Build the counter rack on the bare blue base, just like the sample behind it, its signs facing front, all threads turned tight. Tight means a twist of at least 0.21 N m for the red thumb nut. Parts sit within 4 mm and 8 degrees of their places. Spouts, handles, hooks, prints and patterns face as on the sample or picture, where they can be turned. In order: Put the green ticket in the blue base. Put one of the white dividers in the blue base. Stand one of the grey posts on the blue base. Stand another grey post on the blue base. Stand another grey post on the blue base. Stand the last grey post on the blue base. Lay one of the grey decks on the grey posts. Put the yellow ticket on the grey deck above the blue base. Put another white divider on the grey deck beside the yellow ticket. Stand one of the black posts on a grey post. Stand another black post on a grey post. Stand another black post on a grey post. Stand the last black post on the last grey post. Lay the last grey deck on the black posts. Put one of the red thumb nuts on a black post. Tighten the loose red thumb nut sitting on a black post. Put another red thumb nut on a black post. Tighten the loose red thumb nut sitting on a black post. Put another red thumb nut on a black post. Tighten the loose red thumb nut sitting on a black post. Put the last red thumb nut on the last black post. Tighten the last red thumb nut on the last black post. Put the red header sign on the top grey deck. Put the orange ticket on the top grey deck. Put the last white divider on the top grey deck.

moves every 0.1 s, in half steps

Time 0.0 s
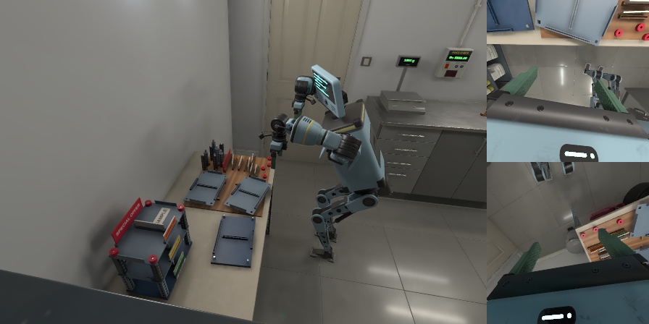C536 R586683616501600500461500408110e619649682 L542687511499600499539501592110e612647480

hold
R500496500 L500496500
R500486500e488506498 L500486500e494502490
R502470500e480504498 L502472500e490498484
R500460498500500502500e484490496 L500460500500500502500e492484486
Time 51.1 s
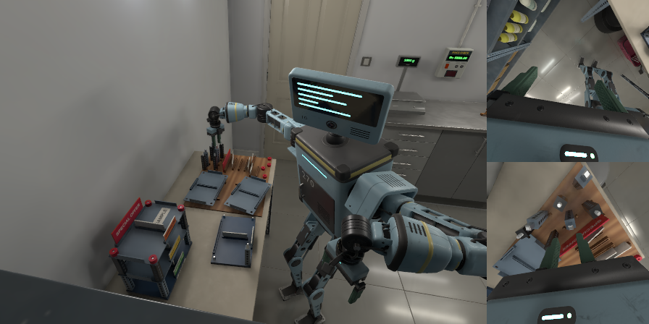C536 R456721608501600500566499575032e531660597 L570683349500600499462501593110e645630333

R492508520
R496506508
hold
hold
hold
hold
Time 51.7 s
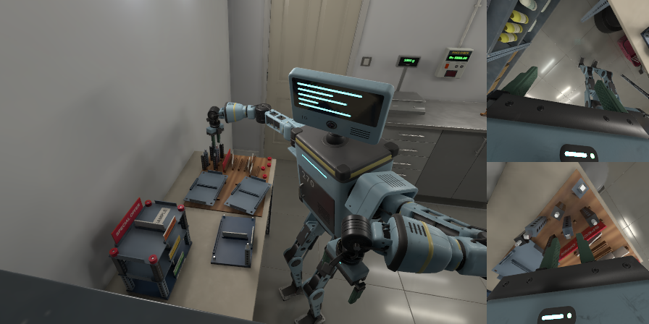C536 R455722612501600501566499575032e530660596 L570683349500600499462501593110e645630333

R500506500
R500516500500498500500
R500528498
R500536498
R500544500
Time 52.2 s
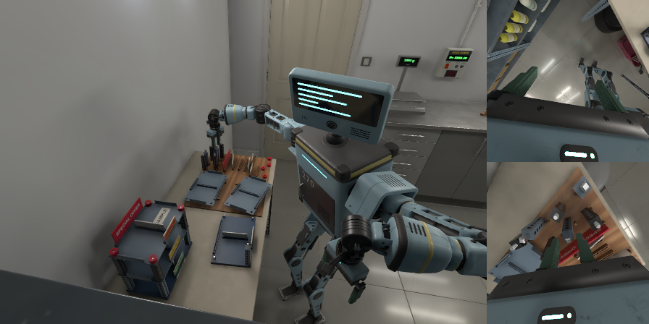C536 R455728612501600501566499575032e529661596 L570683349500600499462501593110e645630333

R500550500500498500500
R500550500
R500544500
R500532500
R500520500
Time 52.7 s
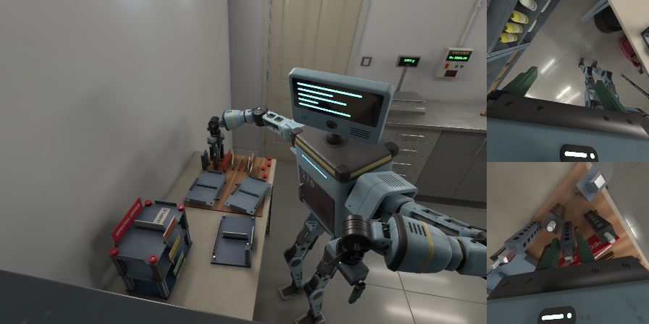C536 R455740612501600501565499576032e527664594 L570683349500600499462501593110e645630333

R500510500
hold
hold
hold
R500498500500500500468
hold
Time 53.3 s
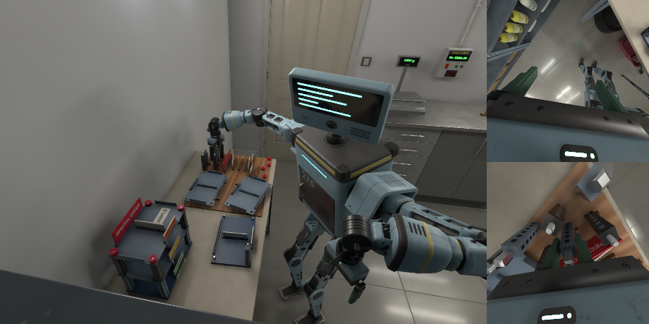C536 R455741612501600501565499576022e526664594 L570683349500600499462501593110e645630333

R500500500
hold
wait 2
R500490500
R500476500
R500454502
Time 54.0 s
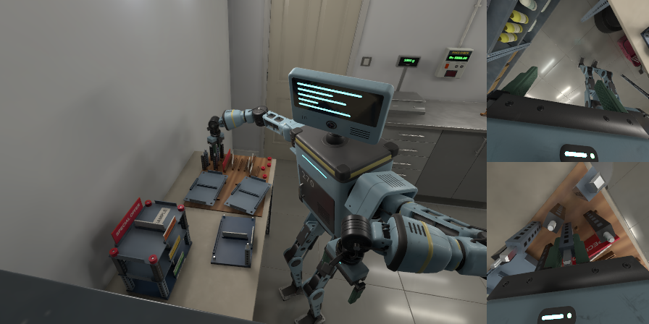C536 R455738612501600501565499576021e527663594 L570683349500600499462501593110e645630333

R500434500
R500412498
R500398496
R502398484
R503408464
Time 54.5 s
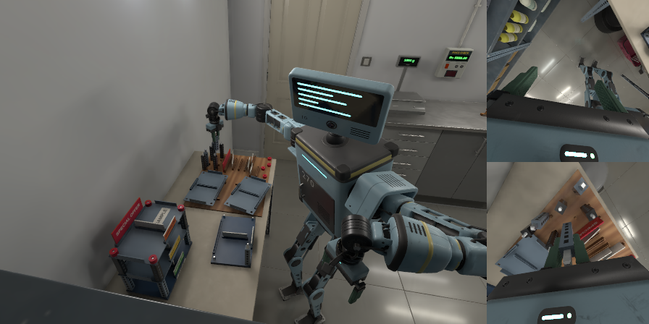C536 R455713609501600501565499576021e531659596 L570683349500600499462501593110e645630333

R505426434500498498500
R505446408498494498500
R504468390498492500500
R506486380500490500500
R508498376500488500500
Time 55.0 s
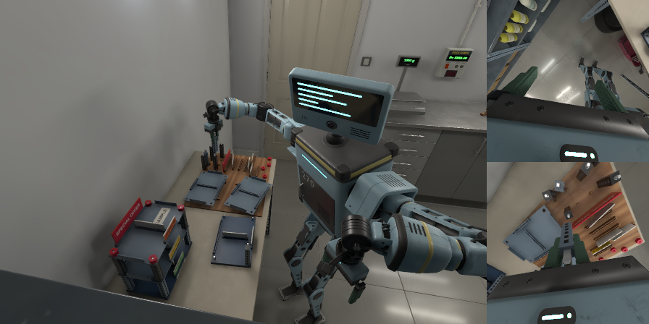C536 R457702582501600501560499580021e532658597 L570683349500600499462501593110e645630333

R508504374498488500500
R508506374498488498500
R508506376498488498500e464494479
R508504376498488500500
R506502376500488500500
